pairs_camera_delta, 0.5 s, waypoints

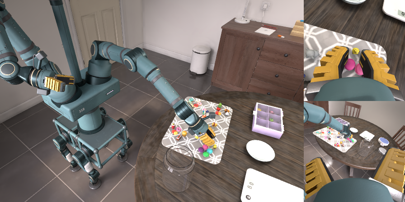R -299 -62 736, 97 19 15, 10 26 -96, 87. L 281 181 953, 69 70 19, -33 54 -78, 24. Camera 784, 0 -78 -62

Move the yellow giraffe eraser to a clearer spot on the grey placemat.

R: position x=+0 y=+0 z=+0 | L: position x=+1 y=+3 z=-3 rotation rx=-0.4 ry=-0.5 rz=-0.4 grip=-2
